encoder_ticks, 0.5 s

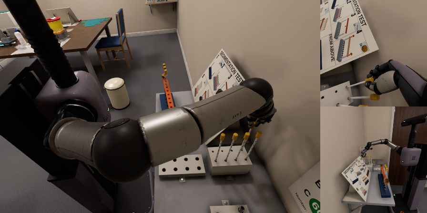R joints 129 41 46 81 -62 -44 5, 614 -170 1028, 0 0 -100, 92 39 0, 5, tips 13 29 104, 20 46 105, 5 47 105, -8 34 54. Torso joints 737. Base. Camera 310 -466 1437, 4 74 -67, 99 -14 -9
3518,2511,2575,2970,1344,1547,2102,5,13,29,104,20,46,105,5,47,105,-8,34,54,737,0,0,2048

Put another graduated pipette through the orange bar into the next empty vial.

3557,2490,2621,2899,1388,1443,2067,0,14,40,100,19,40,103,5,42,103,-8,34,50,737,0,0,2048
